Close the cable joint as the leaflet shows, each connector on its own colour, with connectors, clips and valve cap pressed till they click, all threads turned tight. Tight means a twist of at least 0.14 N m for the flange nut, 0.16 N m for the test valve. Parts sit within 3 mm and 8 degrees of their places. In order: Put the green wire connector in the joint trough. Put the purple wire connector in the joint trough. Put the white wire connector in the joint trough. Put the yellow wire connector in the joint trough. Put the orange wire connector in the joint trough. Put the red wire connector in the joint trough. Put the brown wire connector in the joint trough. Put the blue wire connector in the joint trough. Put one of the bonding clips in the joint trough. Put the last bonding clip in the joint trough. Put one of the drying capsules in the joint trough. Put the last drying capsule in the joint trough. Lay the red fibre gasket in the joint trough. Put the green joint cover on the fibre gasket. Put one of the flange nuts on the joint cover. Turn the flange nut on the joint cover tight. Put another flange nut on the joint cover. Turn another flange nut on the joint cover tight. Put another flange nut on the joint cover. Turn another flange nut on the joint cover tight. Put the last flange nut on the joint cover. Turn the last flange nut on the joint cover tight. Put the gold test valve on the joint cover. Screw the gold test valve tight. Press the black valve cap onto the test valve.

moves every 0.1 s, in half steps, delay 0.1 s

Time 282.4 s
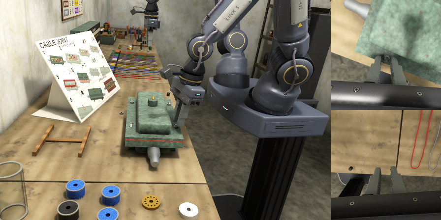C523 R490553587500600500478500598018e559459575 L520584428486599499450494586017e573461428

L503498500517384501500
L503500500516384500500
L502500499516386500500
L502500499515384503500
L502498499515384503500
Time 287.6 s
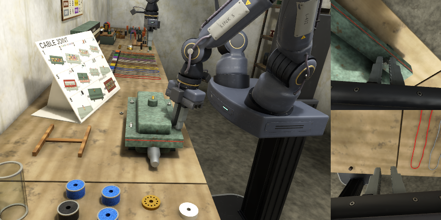C523 R490553587500600500478500598018e559459575 L519586428487599499561507421012e576470407

L502500499496528501500
hold
L502500499500504500500
hold
hold
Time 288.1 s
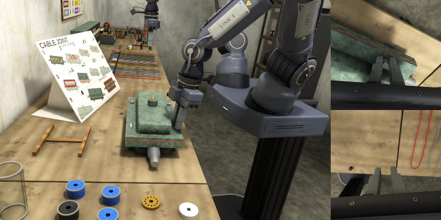C523 R490554587500600500478500598018e559459575 L519586428486599499542505409012e576471406

L503500500500498500510
L506500500500494500506
L506500500500494500500
hold
hold
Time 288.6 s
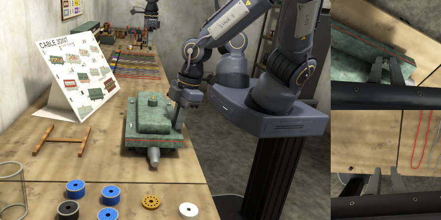C523 R490554587500600500478500598018e559459575 L519587428487599498545504411018e576471407

hold
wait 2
L503482500
L504464502
L507452508501494502500
L514450517501482502505
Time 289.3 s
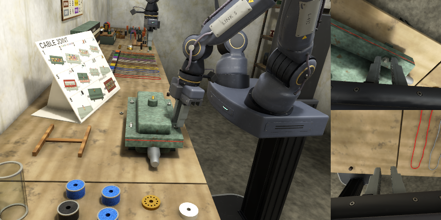C523 R490553587500600500478500598018e559459575 L520583428487599498545505411018e579469407

L528458542501458502500
L540468568503436503500
L534480589503422503500
L521488598503416503500
L492492602504412502500
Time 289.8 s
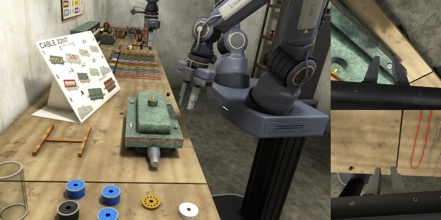C523 R490553587500600500478500598018e559459575 L526573441486599494578507437023e584462416

L467494600507408502500
L440496590507406502500
L426498577507408502500
L414498568508408503500
L409498560508408503500
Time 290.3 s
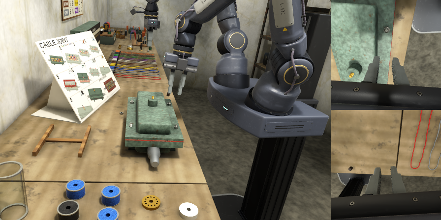C523 R490554587500600500478500598018e559459575 L516572466492599489599510514023e565465431

L405498552510410502500e429540550
L401498548510410502500e432546547
L400500543510410502500
L402500539510414502500
L415510530510426502500
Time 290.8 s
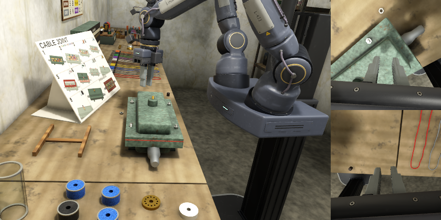C523 R490554588500600500478500598018e559459575 L490572480499600492556507583023e547476445

L430526523510440502500
L448554516507454502500
L462578511504468502500
L477592507504480502500
L489586502503490503500
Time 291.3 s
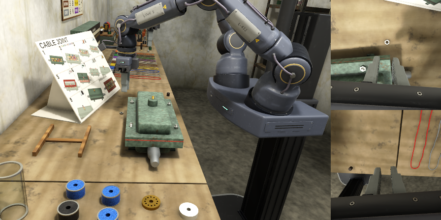C523 R490554588500600500478500598018e559459575 L473583486501600499508501600023e535490454

L496566498
L502544499
L502520499
L502506499500500500500
L502498499
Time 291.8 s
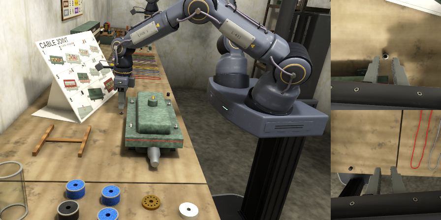C523 R490554588500600500478500598018e559459575 L471599487500600500503500600023e530499456

hold
hold
hold
L503506497
L503514497501498502500
L503522497
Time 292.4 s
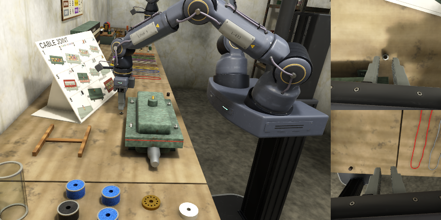C523 R490554588500600500478500598018e559459575 L471600487500600500503500600023e530499456

L503522497
L502516499
L502512499500500500500
hold
hold
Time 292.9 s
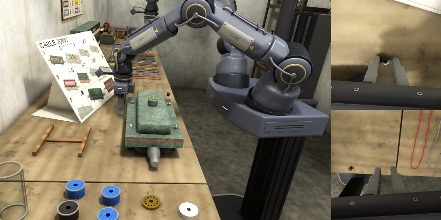C523 R490554588500600500478500598018e559459575 L471605487500600500502500600023e529502456

hold
L503498497500500500484
hold
hold
hold
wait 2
